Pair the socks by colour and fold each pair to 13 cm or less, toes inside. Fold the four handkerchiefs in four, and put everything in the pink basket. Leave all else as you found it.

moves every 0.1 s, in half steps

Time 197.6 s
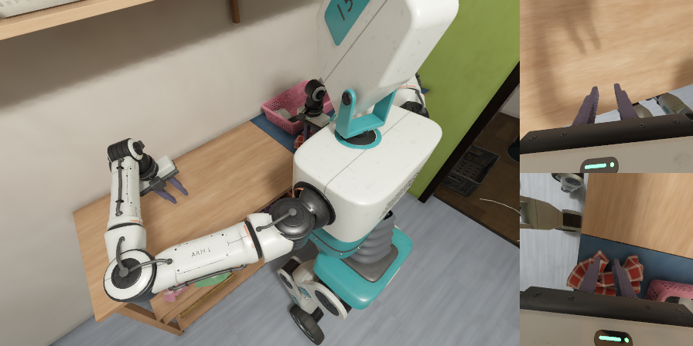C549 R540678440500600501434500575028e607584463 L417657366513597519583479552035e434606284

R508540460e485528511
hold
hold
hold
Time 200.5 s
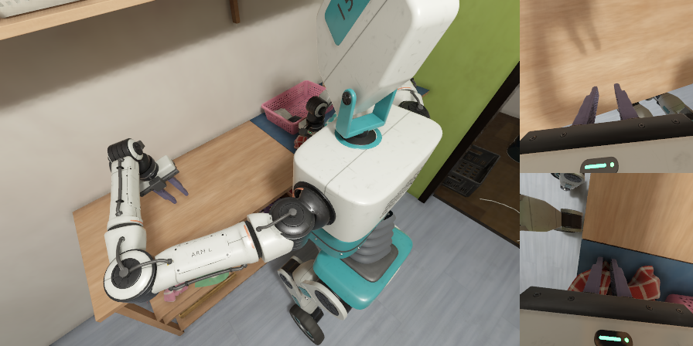C549 R542691438500600501433500575017e605595466 L417656366513597519583479552035e434606284

hold
R502506500498500500494
hold
hold
hold
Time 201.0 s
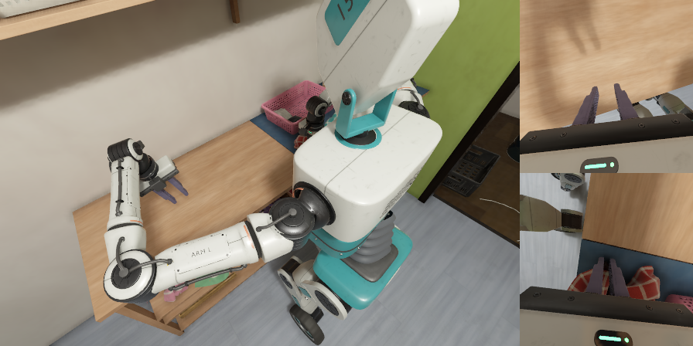C549 R542691438500600500433500575012e605595466 L417656366513597519583479552035e434606284

R502506500500500500494
R502506500500500500494
hold
hold
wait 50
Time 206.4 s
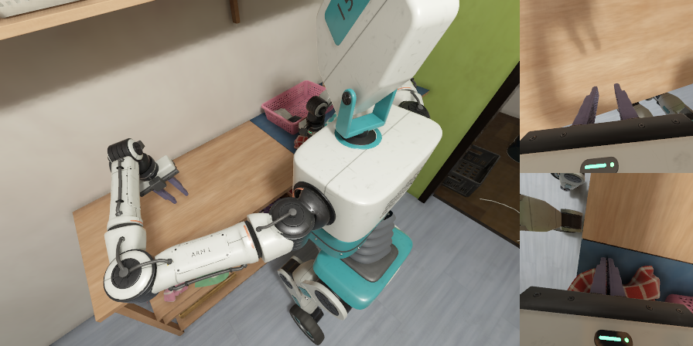C549 R542691438500600500433500574003e605595466 L417656366513597519583479552035e434606284

R498488498496500504500 L502500502502500496500
R492470498492500508500 L504500504502500492500
R488456497491500510495 L506500504502500492500
R488454495491500510500 L506500504504500492500
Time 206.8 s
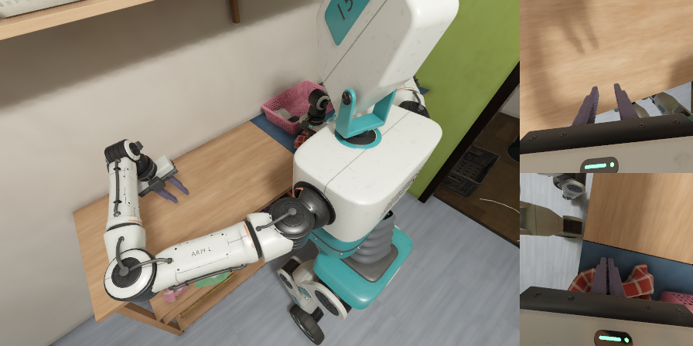C549 R540684437494600495433500575003e610594465 L418656367518596521582474551035e434606284

R488452495491500510500 L506500504504498492500
R488450495492500508500 L508500504505498490500
R486446495491500510500 L510500509505500490500
R484442495489502511500e525484487 L512498509507500488500
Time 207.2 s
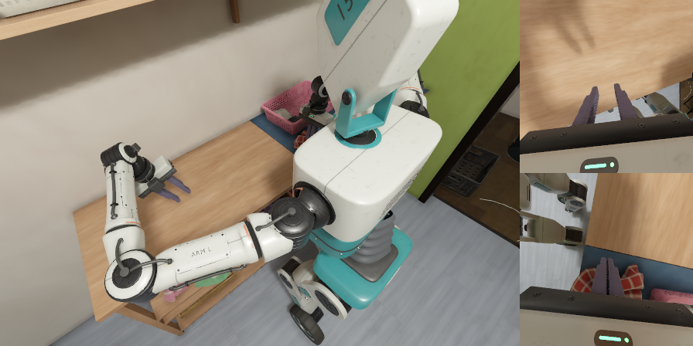C549 R537672436487599489433500575002e616592464 L420656368525594524579466551035e434607284

R482438495489502511500e523486489 L516496509507498488500
R480434495489502511500 L516496509507498488503
R480432495489502511500 L519496511507500488500
R480430493489500511500 L521496511507500488500
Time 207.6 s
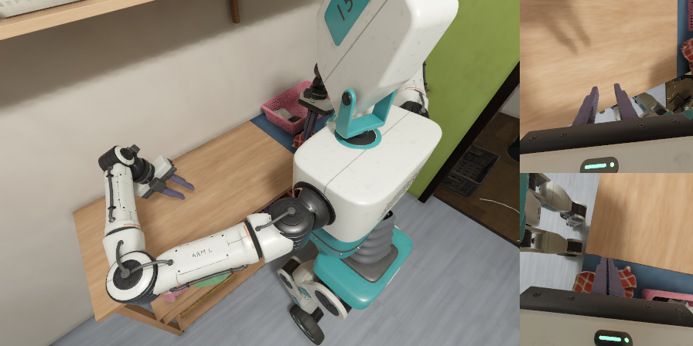C549 R533657435478596481435500576002e621590461 L424655370533590529575457549035e434608284

R478428493489502509500 L521496511507500488500
R478428493491502510500 L523496511507500488500
R476428491491502512500e502484494 L523496511507498486500
R476428491489502511500e502482494 L523496511507498486500
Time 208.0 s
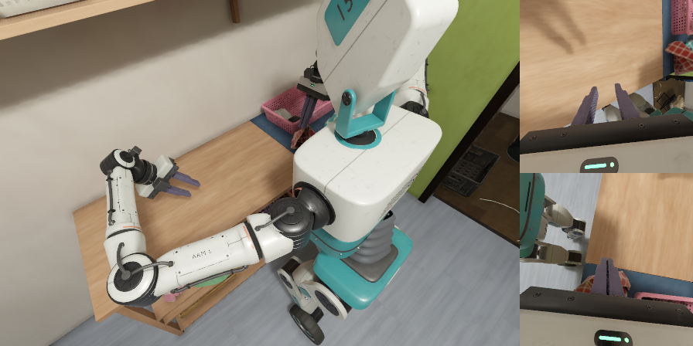C549 R529643434471593476436500576002e622587460 L428655372540586533571448548038e434609283

R477430489489500511500e502482494 L523496513507500488500
R479432489489500511500e498488496 L523498513507500488503
R479432487491502512500e494490498 L521500513507498488500
R477432487491502510500e490484497 L521500511507498488500
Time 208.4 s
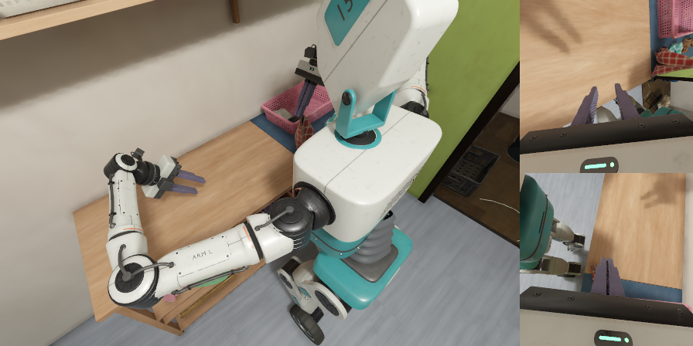C549 R523626431462587469436500577002e622584459 L434654376548579538565439545038e434610283

R477434485494502508500e486480497 L521500511507500490500
R475434485493500510500e486482497 L521500511507500490500
R475436485493500510500e486480495 L521500513507498488500
R475434483491502510500 L521500513507498488500
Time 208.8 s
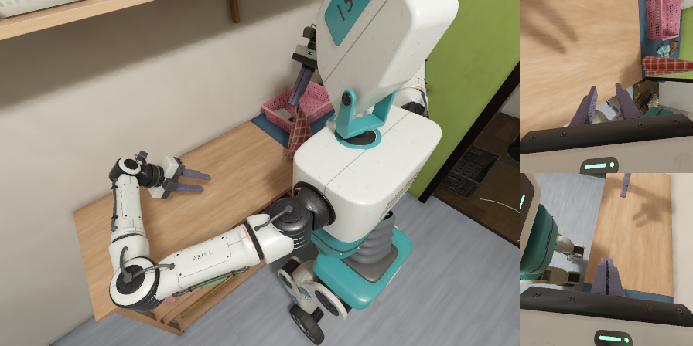C549 R518611427456583465437500577002e618580458 L439654378554573542559432542041e435611282

R473434481492502508500 L521500513507500490500
R473436483493502510500 L521500513507500490503
R473438483493502510500 L523500513507498488500
R473436481491502510500 L523500513507498488500
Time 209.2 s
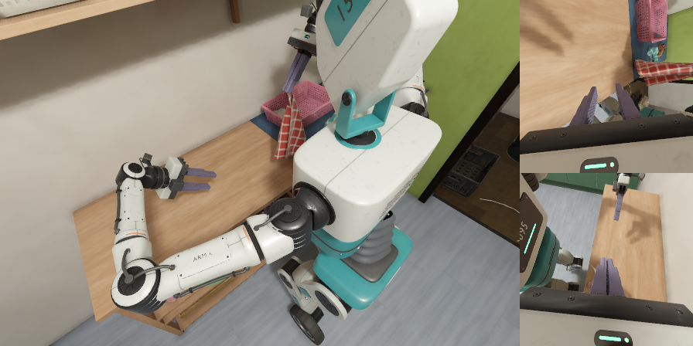C549 R512597423451578461438500578002e614575458 L444654381559566546553425539041e435612282

R471436478494500508500e478474491 L521500515507498490500
R471436478493500510500e479472489 L523500513507500490503
R469436478493502510500 L523500513507500488500
R471440478493502510500 L521500513507498490500
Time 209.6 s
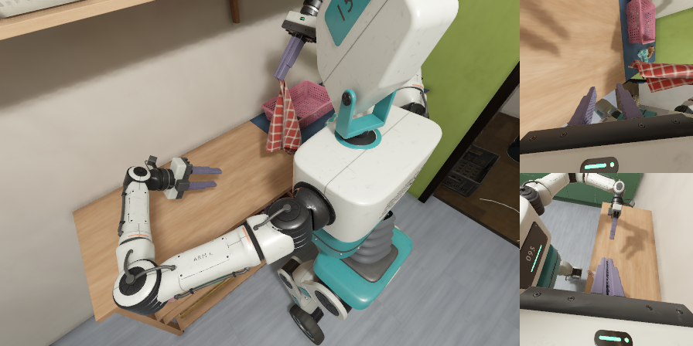C549 R505583418446572458438500579002e609570456 L449654384564559550547419536045e435613281

R483464485 L514500509504498494500
R494488496498500502500
hold
hold
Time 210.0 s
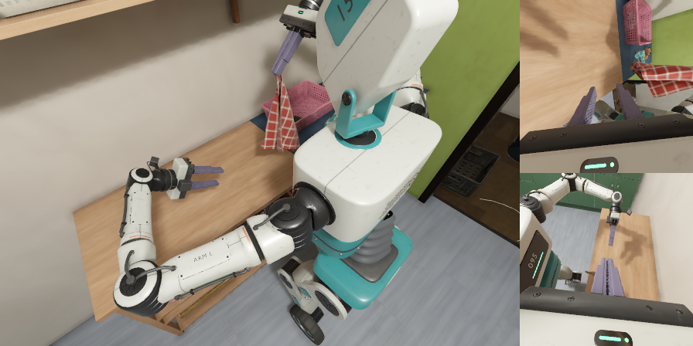C549 R504579417444571457439500579002e606568455 L450654385564557551545418535045e435614281

hold
hold
hold
hold
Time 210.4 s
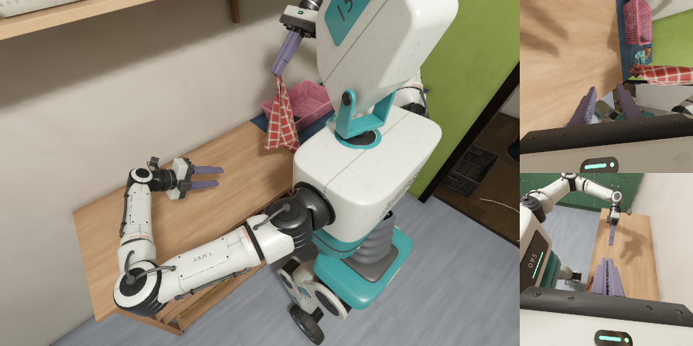C549 R504579417444571457439500579002e607568455 L450654385564557551545418535045e435614281

hold
hold
hold
hold
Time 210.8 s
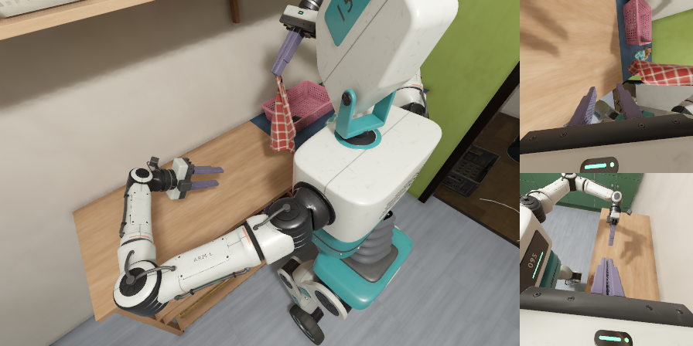C549 R504579417444571457439500579002e607568455 L450654385564557551545418535045e435614281

hold
hold
hold
hold
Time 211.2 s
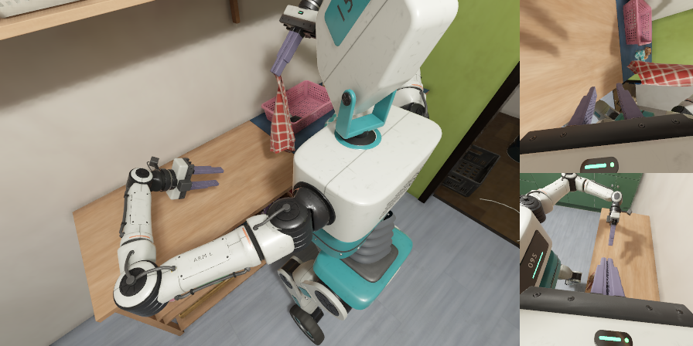C549 R504579417444571457439500579002e607568455 L450654385564557551545418535045e435614281

hold
hold
hold
hold
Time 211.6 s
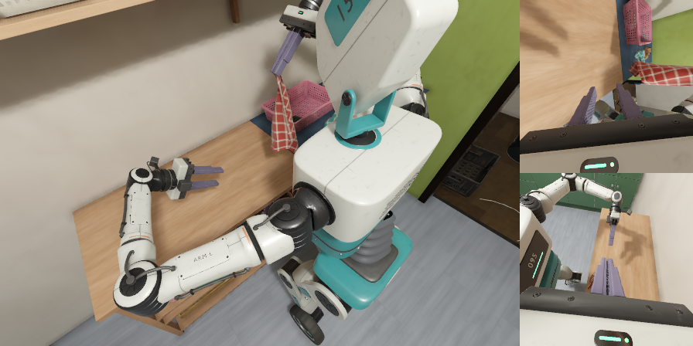C549 R504579417444571457439500579002e607568455 L450654385564557551545418535045e435614281

hold
hold
hold
hold
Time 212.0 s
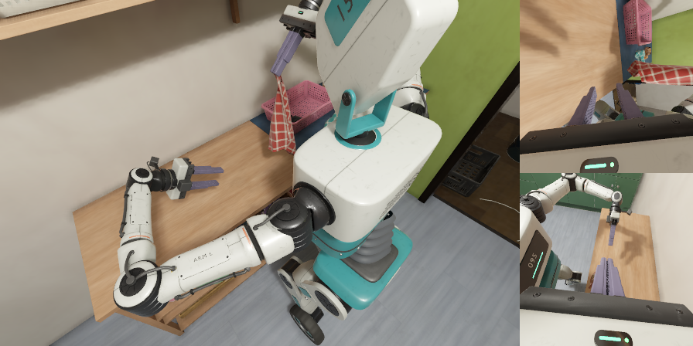C549 R504579417444571457439500579002e607568455 L450654385564557551545418535045e435614281

hold
hold
hold
hold
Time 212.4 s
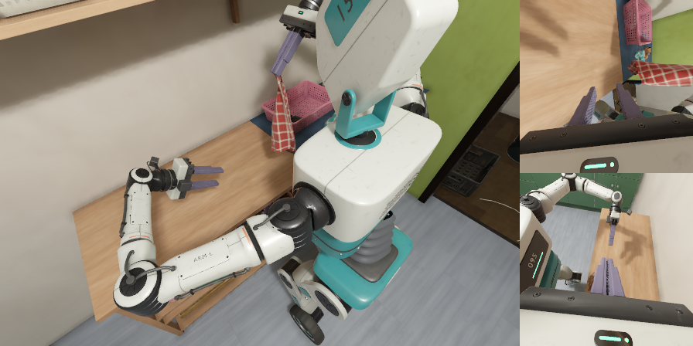C549 R504579417444571457439500579002e607568455 L450654385564557551545418535045e435614281

hold
hold
hold
hold
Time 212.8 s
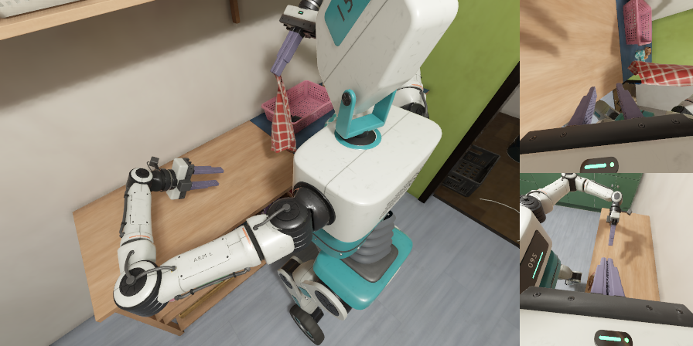C549 R504579417444571457439500579002e607568455 L450654385564557551545418535045e435614281

hold
hold
hold
hold
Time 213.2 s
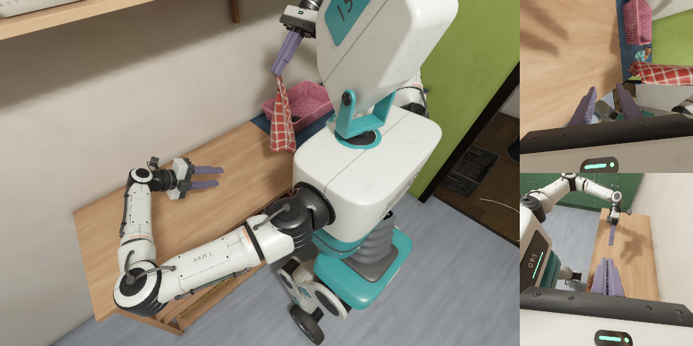C549 R504579417444571457439500579002e607568455 L450654385564557551545418535045e435614281

hold
hold
hold
hold
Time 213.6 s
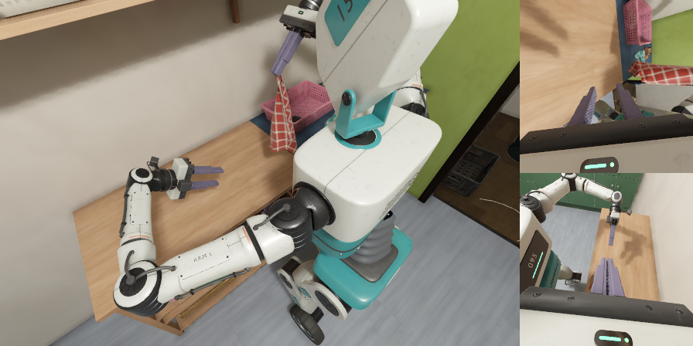C549 R504579417444571457439500579002e607568455 L450654385564557551545418535045e435614281

hold
hold
hold
hold
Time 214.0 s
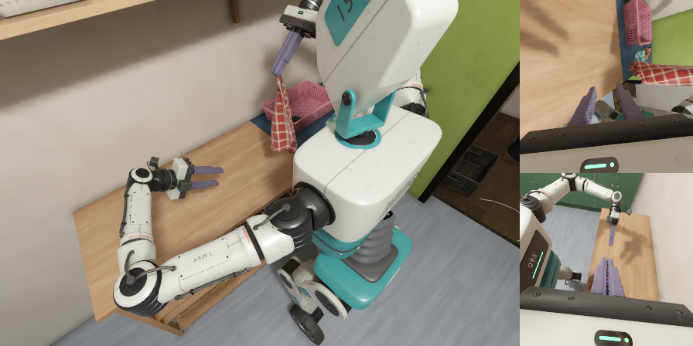C549 R504579417444571457439500579002e607568455 L450654385564557551545418535045e435614281

hold
hold
hold
hold
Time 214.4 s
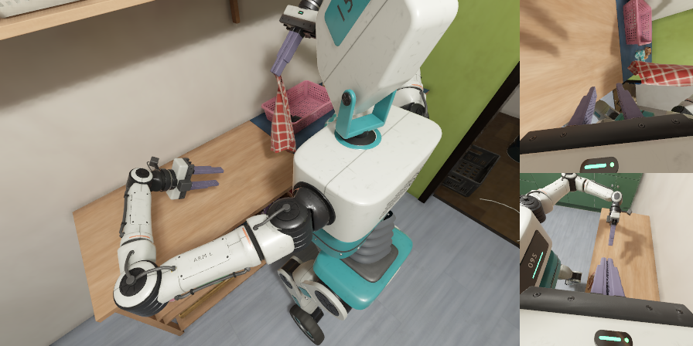C549 R504579417444571457439500579002e607568455 L450654385564557551545418535045e435614281

hold
hold
hold
R502502504500514498500 L504498504506504504500
R505502510500526494500 L508496506512504509500
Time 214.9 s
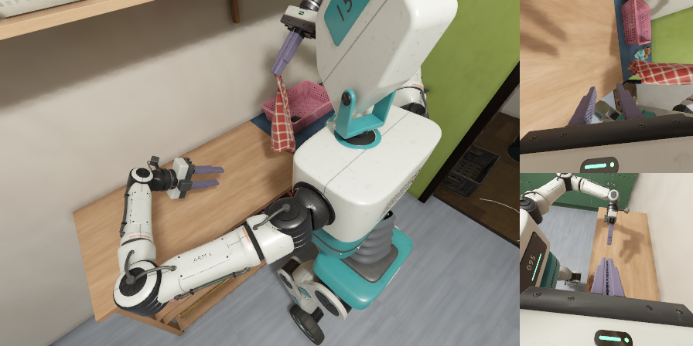C549 R504580418442572461444501583002e608568455 L450654386564557551548418532045e435614281

R507502512502530494500 L512496507515504511500
R505502512502528494500 L510496507515504511497
R503502512502528494500 L510494507513504511500
R503502512502530492500 L510494509513504511500
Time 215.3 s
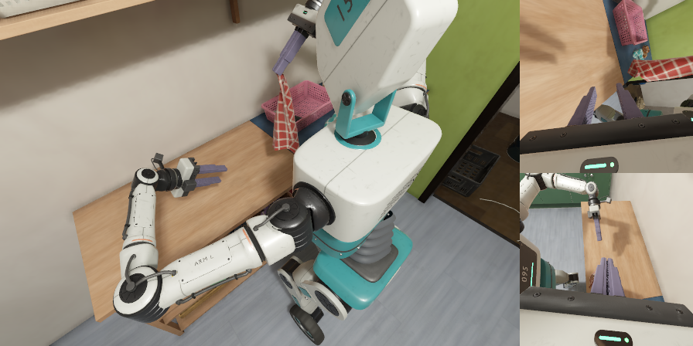C549 R505580421439575475464502593002e612565452 L453653387561556556555419521045e436614278

R503502510502530492500e513474477 L510494509515504511500
R503502510502528494500e513474477 L510496507516504509500
R503502510502528494500 L510496507514504509500
R503502510502530494500 L510496509513504511500
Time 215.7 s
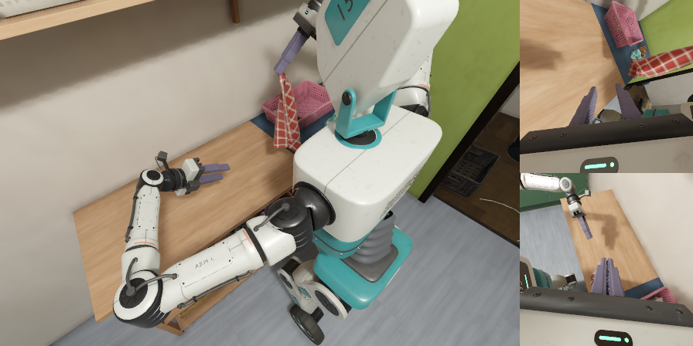C549 R506581423439578490485502599002e614559447 L455652389559554560562422511042e437614276

R503502510502530494500 L510496509515504511500
R503502510502530492500e493482484 L512494509515504511497
R503502510502528492500e487486489 L512494509513504511500
R501500510502528494500e484488491 L510496509513504511500
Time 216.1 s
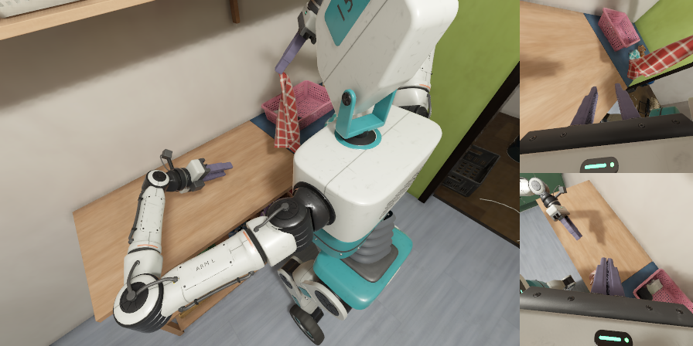C549 R507581425442582504508500600002e613555443 L457651391556552564568427500039e438614275

R501500510500530496500e487486489 L512496509516504509500
R501500510498530496500e486488491 L512494509516504509500
R501500510498528496500e482490495 L512494507515506511500
R501502510498528498500e480492497 L514496507515504511500
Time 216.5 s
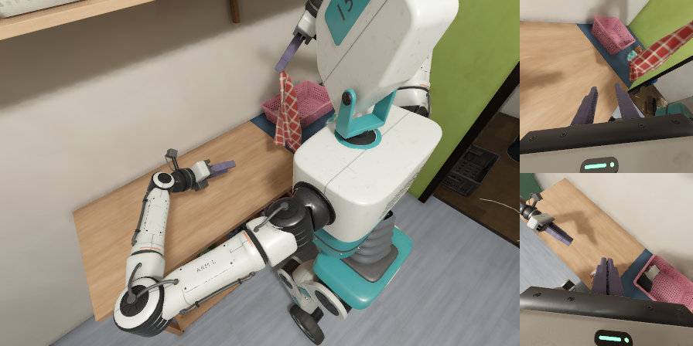C549 R507581428447583516530501595002e609553441 L460649392555549568574433489039e439614273

R502500508498530498500e485488489 L514496507515504511500
R504500508500530498500e485484481 L514494507513504511497
R502500508500530496500e481486485 L516494507513504511500
R501500510498528496500e474490493 L516496507515504511500
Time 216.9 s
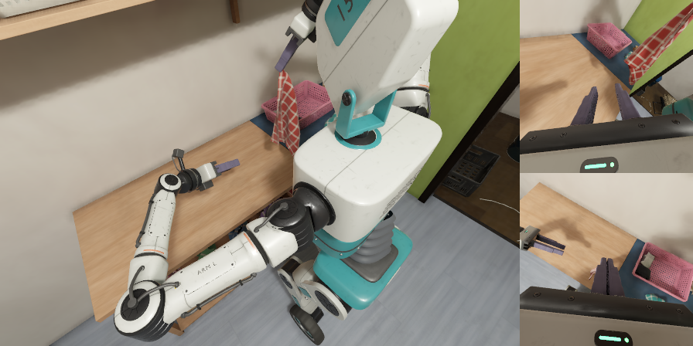C549 R507581429453584527551501586002e605550439 L463648394553546572578441480039e440614272

R501500510498528498500e476488491 L516496507515506511500
R499502510498530498500e479484483 L516496507515504511500
R500500508498530496500e479482477 L516494507515504511500
R502500508498528496500 L514494507515504511500
